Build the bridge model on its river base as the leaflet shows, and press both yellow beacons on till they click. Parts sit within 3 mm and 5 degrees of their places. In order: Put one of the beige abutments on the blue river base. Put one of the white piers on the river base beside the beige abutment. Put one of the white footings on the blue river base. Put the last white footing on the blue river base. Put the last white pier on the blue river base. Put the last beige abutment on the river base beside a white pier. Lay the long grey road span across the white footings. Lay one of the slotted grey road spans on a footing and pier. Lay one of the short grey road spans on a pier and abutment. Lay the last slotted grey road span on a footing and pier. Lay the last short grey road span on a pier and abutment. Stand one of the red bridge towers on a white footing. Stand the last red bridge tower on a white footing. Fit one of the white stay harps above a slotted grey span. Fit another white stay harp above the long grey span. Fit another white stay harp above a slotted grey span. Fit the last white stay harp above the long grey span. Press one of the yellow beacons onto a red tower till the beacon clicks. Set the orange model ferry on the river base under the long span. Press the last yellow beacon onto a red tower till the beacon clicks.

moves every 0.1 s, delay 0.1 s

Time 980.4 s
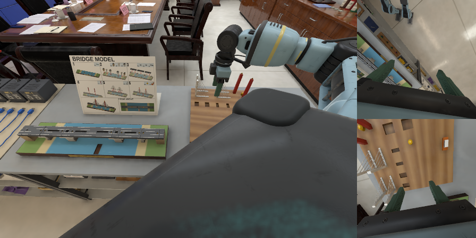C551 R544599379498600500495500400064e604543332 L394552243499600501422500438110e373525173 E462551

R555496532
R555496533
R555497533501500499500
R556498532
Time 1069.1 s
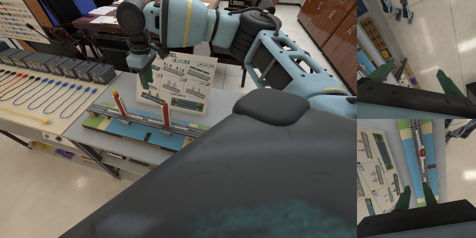C551 R473579359499600501474501404032e546533348 L394553243499600501422500438110e373525173 E462551

R559505495499498499500e559501495
R552504496
R543503497
R532504498
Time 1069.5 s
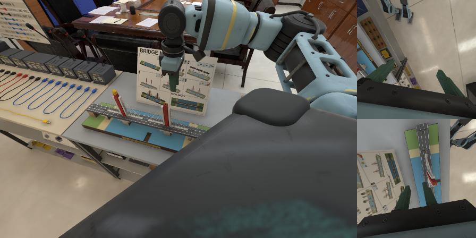C551 R497580357499600501476501403032e570534347 L394552243499600501422500438110e373525173 E462551

R523502499
R516501499500499500500
R511501499
hold
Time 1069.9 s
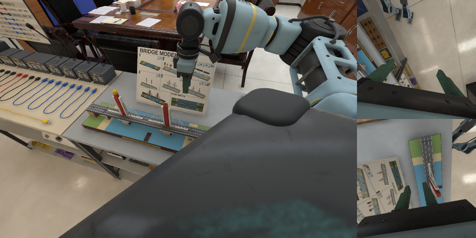C551 R506581357499600501476501403032e581536344 L394553243499600501422500438110e373525173 E462551

hold
hold
hold
hold
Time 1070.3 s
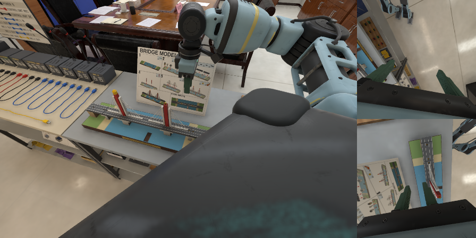C551 R507581357500600501476501403032e582536343 L394553243499600501422500438110e373525173 E462551

B494500496
B481501486
R502499498500500500500 B465502476
B454502468
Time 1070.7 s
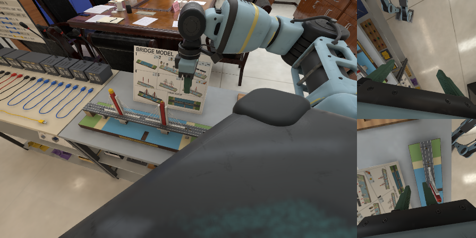C551 R507582356500600501476501403032e581536344 L394553243500600500422500438110e374525172 E462551

B450502465
B454502468
B465502476
B481501486
